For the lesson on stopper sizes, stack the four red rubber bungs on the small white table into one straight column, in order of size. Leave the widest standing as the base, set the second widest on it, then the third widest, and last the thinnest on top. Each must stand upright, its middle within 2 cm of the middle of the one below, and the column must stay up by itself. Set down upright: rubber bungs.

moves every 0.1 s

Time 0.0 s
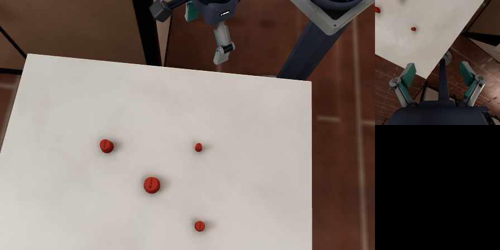C572 R510643340494599491452505588096e573542348

hold
R496502498500500501500
R490505494499500503500
R482511488497500505500
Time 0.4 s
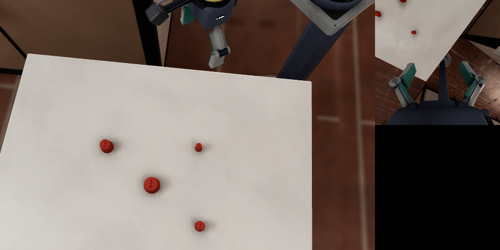C572 R507644338492599490452505588096e572543346

R474516482496500508462
R468520479495499511500
R465524477494499512500
R464526477494500512500
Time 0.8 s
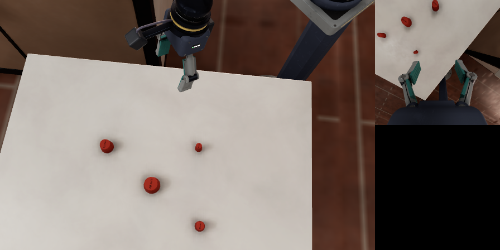C572 R493654328477596482451504587074e562548339

R464526476494500512500
R466526477494499512500
R468526479494499512500e468518495
R469527480495500512500e474526483
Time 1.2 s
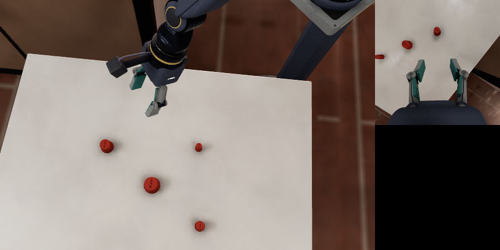C572 R478667318461589475450503586058e547556335

R468529479495500512500e482537468
R467530479494499512500
R468529480494499513500
R472527482495499511500
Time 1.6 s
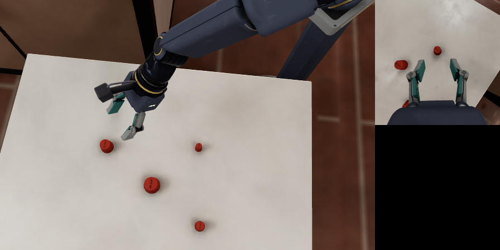C572 R464680310448579468449501586058e541575320

R477523485497500509500
R484516489498500506500
R491509494
R496504497
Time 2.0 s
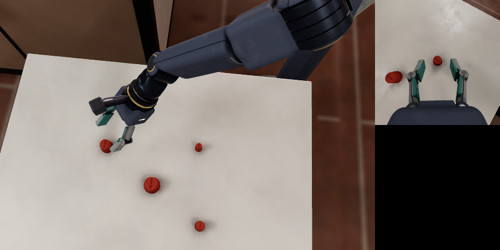C572 R458687306443575466449500586058e538587314

hold
hold
hold
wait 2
R496505498
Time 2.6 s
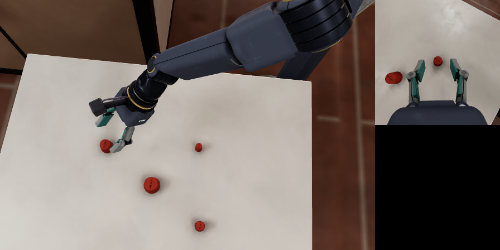C572 R458687306443574466449500586058e539588314

R492511496
R491518495
R492522495499500501500
R494520497
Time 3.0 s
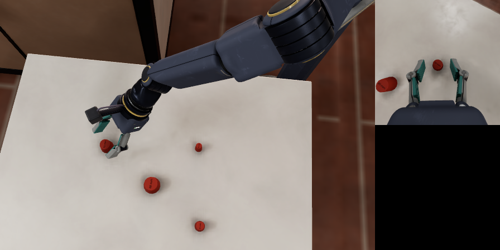C572 R454694304442574466449500586058e535596313

R497514498500500500468
R499508499
R500504500
hold
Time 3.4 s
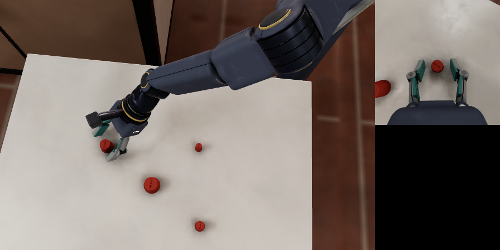C572 R454698303442574466449500586058e534600313

hold
R500500500
hold
hold
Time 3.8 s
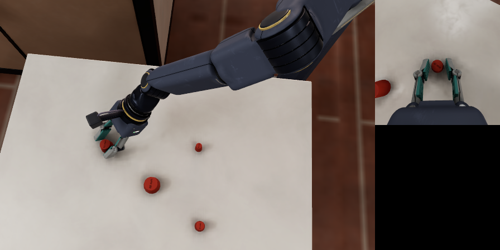C572 R454698303442574466449500586033e534600313

hold
hold
hold
R502494498500499500496
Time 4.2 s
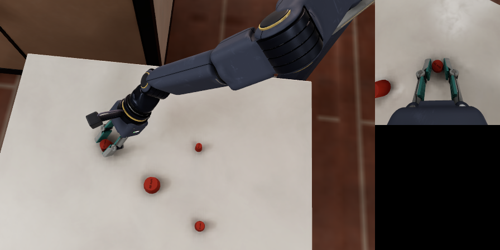C572 R454699303442574466449500586029e534600313

R506486496500498500500
R514479491500496500500
R521476485500494500500
R530478479500492500500e526478493
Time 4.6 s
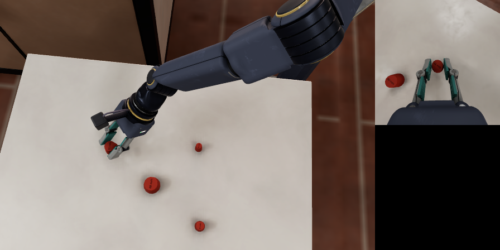C572 R460690299444574462444500583028e539591312

R536482475500491500500
R539489472500490500500
R538496473500491500500
R532501478500493500500
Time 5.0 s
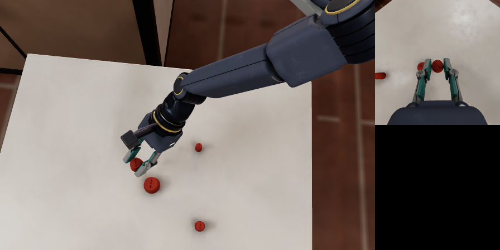C572 R476685288450574455433500574028e552585309

R525504484500495500500
R515505490500497500500
R507504494
R503502498500499499500
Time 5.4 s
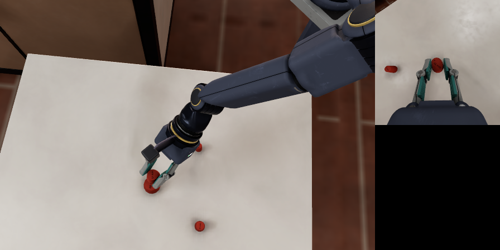C572 R483686283452574453429499571028e557586307

hold
R500500500
hold
hold
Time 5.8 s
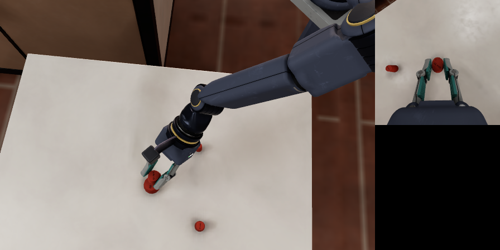C572 R484687283453574452429500570028e556586307

R497504497
R495507494
R494509495
R495510496
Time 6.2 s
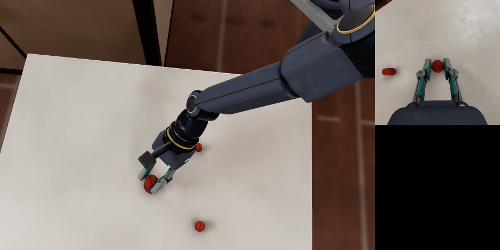C572 R482690281453574452429500570028e555588306

R498507497
R500504499499500501522
hold
R500501500500500500500
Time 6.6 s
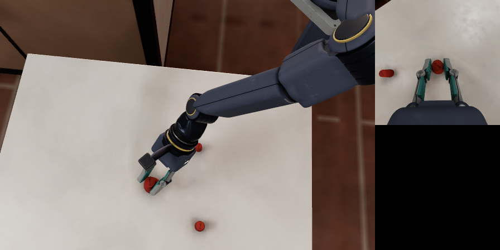C572 R481692280452573452429500570028e555591305

hold
hold
hold
hold
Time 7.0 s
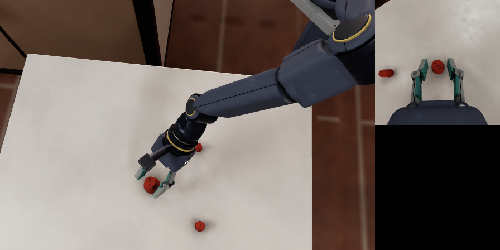C572 R481692280452574452429500570049e555591305

hold
hold
hold
R502490502
R505481503
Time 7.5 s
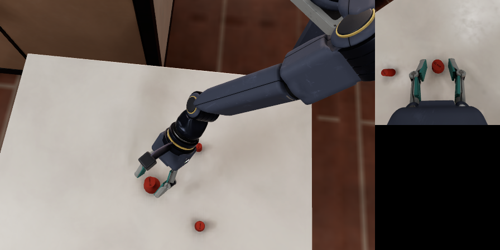C572 R482689281452573452429500570050e555589306

R512479499500498500500
R520482492500495500500
R529490481500492500500e521489499
R537499472501490500500e525497495
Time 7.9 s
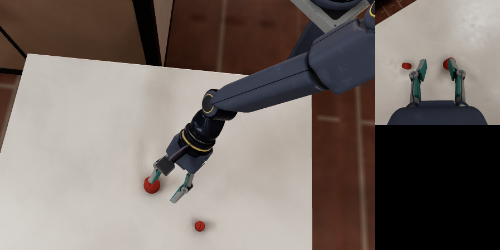C572 R493683275457574448423500564050e561582307

R540505470501489499500e524502494
R538508471500489499500e521505494
R532509476500491500500e516506495
R524508482500494500500
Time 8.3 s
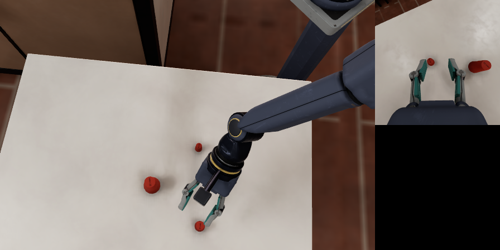C572 R508686263465574443414500552050e571583305

R515506490
R508503495500499500500
R503501498
hold
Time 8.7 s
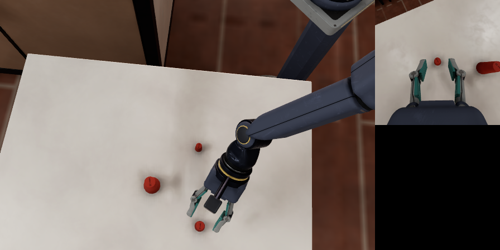C572 R511687261466574442414500550050e574585304

hold
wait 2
R498505496
R496511493
R495517492
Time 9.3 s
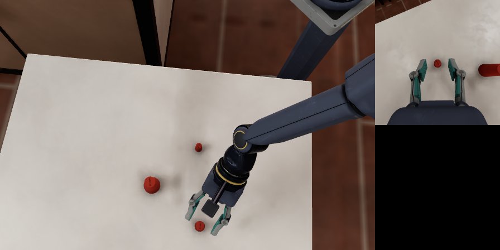C572 R510691259466574442414500550050e573587303

R496521492
R497519495
R498513498500500500468
R500507499
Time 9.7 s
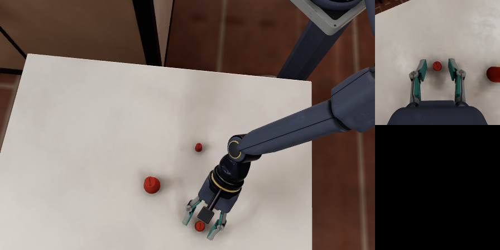C572 R509698257466574442414500550050e571595301

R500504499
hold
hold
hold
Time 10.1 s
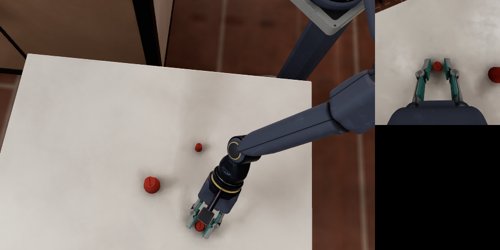C572 R509698257466574442414500550026e571596300

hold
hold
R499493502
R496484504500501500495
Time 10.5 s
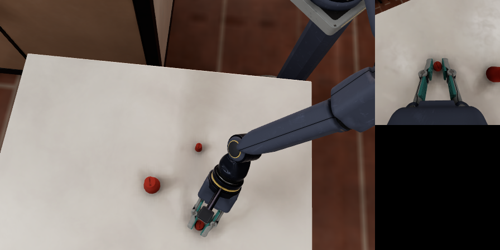C572 R508696258466574442414500550021e571595301

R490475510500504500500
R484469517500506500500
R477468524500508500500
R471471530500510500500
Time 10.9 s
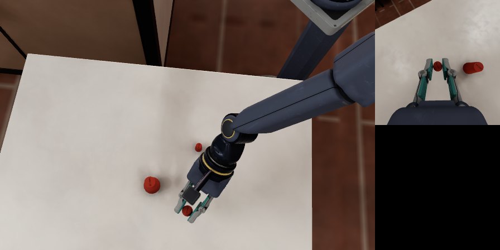C572 R500683266460574446419500559022e568583305

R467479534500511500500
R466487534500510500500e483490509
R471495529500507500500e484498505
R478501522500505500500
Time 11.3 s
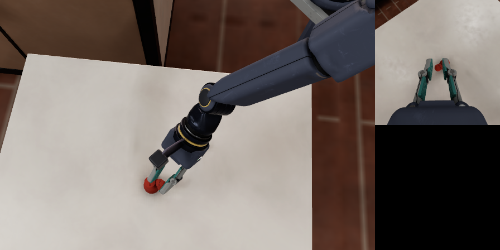C572 R487678280454574451428500569022e560577310

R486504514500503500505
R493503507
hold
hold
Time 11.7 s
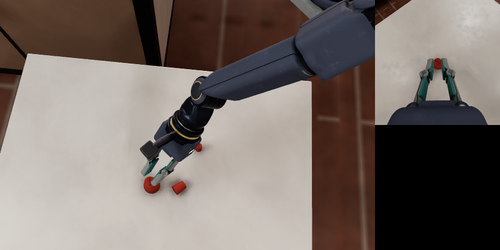C572 R484679283453574452429500570018e557579310

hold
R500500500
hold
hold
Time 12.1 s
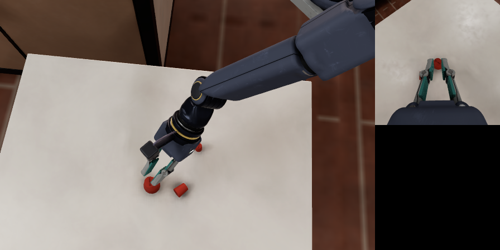C572 R484679283453574452429500570018e557579310

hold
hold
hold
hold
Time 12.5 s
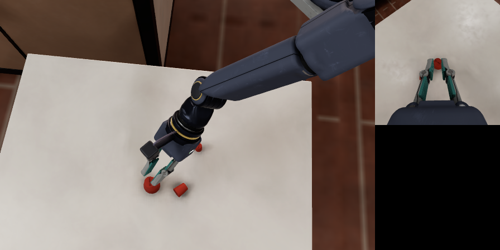C572 R484679283453574452429500570018e557579310

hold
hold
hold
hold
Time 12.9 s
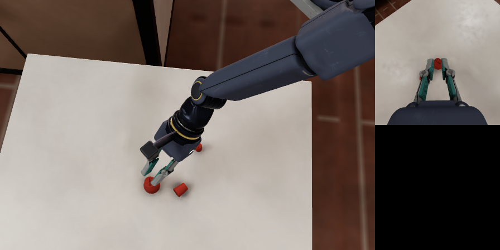C572 R484679283453574452429500570018e557579310

hold
hold
hold
R507503500500501500533
R516507499499503501500
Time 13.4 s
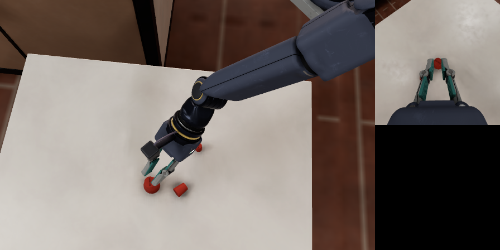C572 R485680283453574452429500571018e558579310

R527512498498505502500
R534515498498506502500e548523481
R533514498499506502500e551526483
R526511498499504502500e547527488
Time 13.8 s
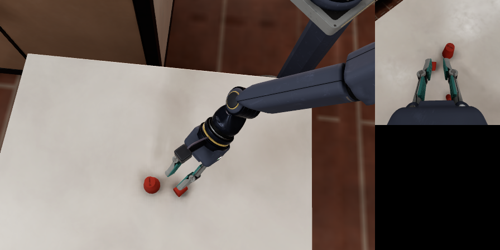C572 R498686282447572455435500576030e576587303

R516507499e533521493
R509504499500501500500e519512497
R504502499500501500500e508505499
hold
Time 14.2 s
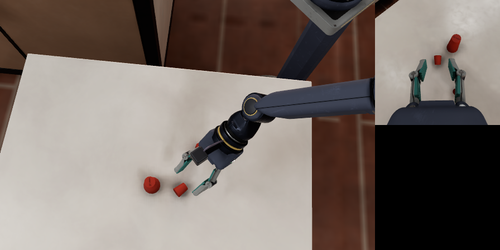C572 R503688282445571456437500578051e586594301

hold
hold
hold
R497505497
R493511495e497514496
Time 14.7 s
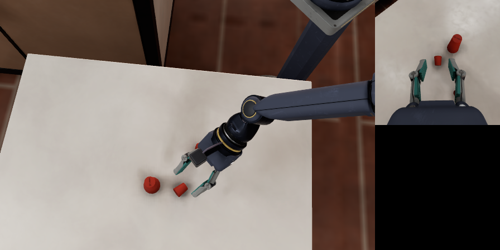C572 R502689280445571455437500578051e586594301

R492517494500501500500e500524494
R492520494500502500500e504530494
R495518495500502500500e506528496
R498514498500501500466e506521498
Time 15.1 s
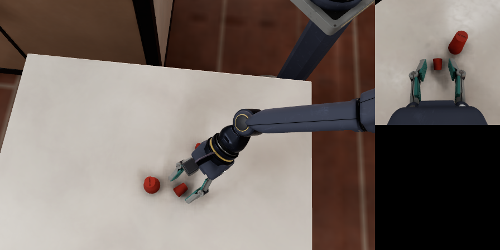C572 R500697278444571457439500579051e587606298

R499508500e504513499
R500504499
hold
hold
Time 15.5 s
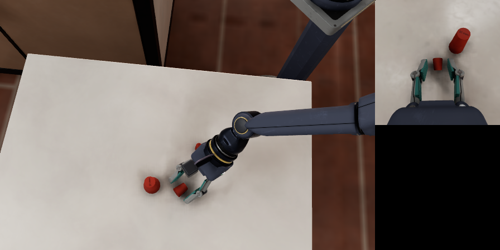C572 R499699278444571457439500579043e587610298

hold
hold
hold
hold
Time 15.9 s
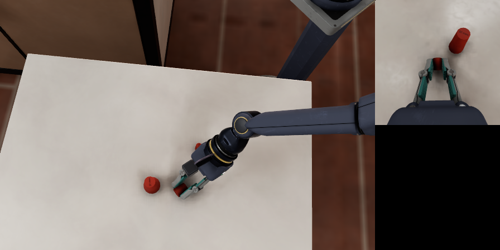C572 R499699278444571457439500579020e588610298

hold
R500501500500500500495
hold
hold
R500500500
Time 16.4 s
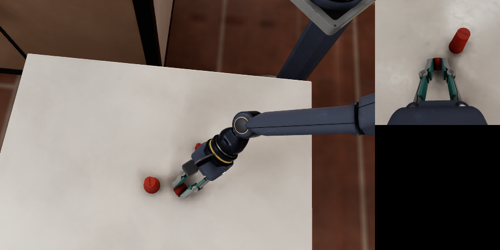C572 R499699278444571457439500579020e588610298

R500498500501500500500
R500496500502499500500
R500495500504497501500
R499494500507495501500
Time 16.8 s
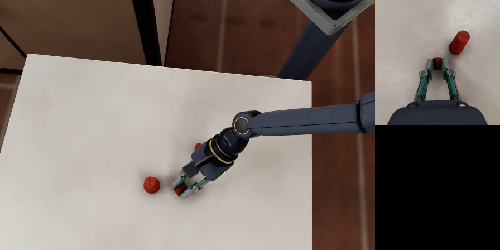C572 R500697278445572459436496577019e587608298

R499494500509493500500
R499493500512491500500
R499493501514489501500
R499494500515488501500
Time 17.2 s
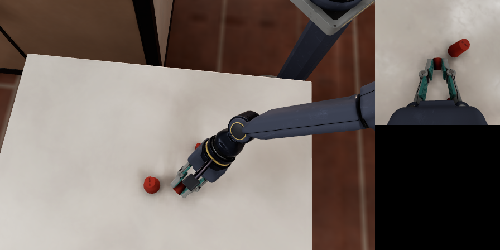C572 R499694278450579465426481565019e584600299

R499494500515489501500
R499494500515489501500
R499494500515489500500
R499494501514490500500e478476509
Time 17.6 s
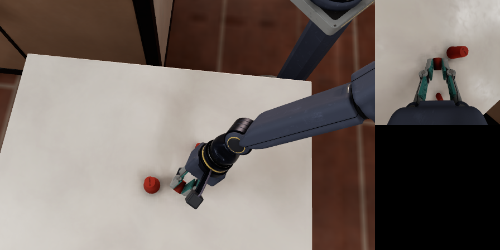C572 R499692278454586476417468545019e576590302

R499494501512491501500e481480509
R499495499512490501500e492491504
R498494499513489501500e509506497
R498494500515489501500e521517492
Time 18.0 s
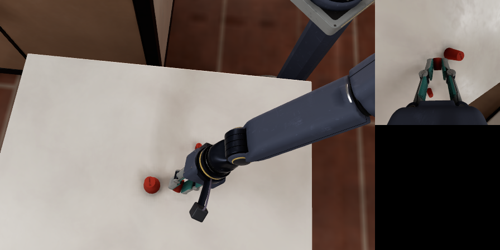C572 R498689278455588486412460525019e573586303

R498494501516489501500e521520492
R498494501515489501500e517519493
R497494500515488501500e512515495
R497494500515488501500e507512497
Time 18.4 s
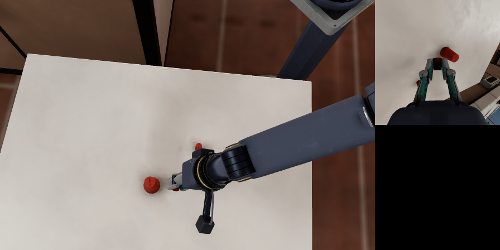C572 R497686278455590499410455499019e581594300

R497494500515489501500e505511497
R497494500515489501500
R496494500515489501500
R496494499515489501500
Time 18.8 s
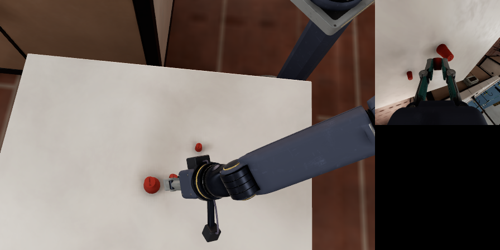C572 R495684278454588510413457477019e582599299

R496494499515488501500
R496495500515488501500
R495495500515489501500
R495495499515489501500
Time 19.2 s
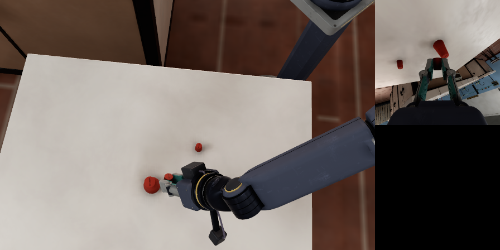C572 R493681278449583523421465449019e582604298

R495495499515489501500
R494496499515489501500
R494497499515488501500
R494497498514488501500
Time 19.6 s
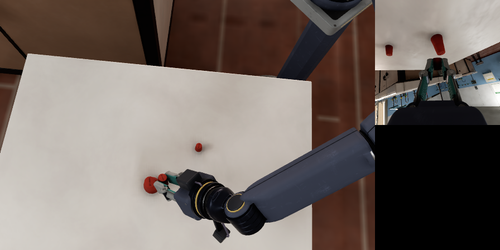C572 R491679277443575532433478429019e582608298

R494498498514489502500
R493500498515489502500
R494501498514489501500
R495502499512491500500
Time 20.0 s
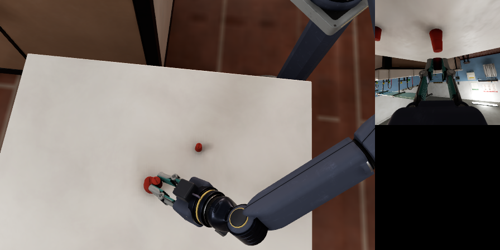C572 R488679277435567537446494416019e581614297

R496503499509493500500
R497503499505496501500
R499502500502498501500
hold
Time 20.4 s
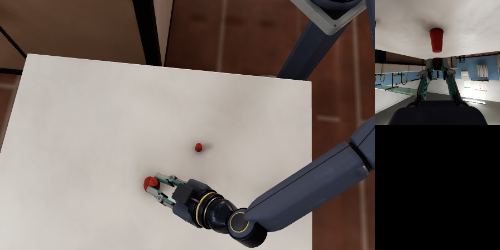C572 R487680276433564538451500413019e580617297

R500500500
hold
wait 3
R496504502
R492508504501500499500
